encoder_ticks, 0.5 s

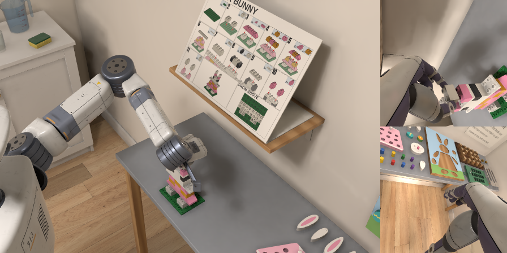R joints 68 62 -42 135 -112 102 -120, 444 -238 1027, 0 0 -100, 100 0 0, 96, tips 15 -12 123, 21 106 124, 4 106 125, -13 107 122, -28 104 102. L joints 110 45 -108 115 67 -114 84, 491 305 987, -29 44 -85, -83 -56 0, 15, tips 17 -25 124, 16 -65 125, 7 -45 63, -10 -43 56, -22 -42 51. Torso joints 622. Base. Camera 449 -612 1944, 4 75 -66, 100 -6 0
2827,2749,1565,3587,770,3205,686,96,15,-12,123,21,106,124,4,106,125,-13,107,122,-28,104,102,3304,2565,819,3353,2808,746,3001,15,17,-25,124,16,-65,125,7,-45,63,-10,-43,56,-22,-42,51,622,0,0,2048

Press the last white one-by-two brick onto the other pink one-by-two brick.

2822,2751,1564,3589,767,3201,686,96,15,-12,123,21,106,124,4,106,125,-13,107,122,-28,104,102,3306,2554,800,3350,2812,758,2994,0,18,-48,117,19,-44,118,7,-45,63,-10,-43,56,-21,-41,51,624,0,0,2048
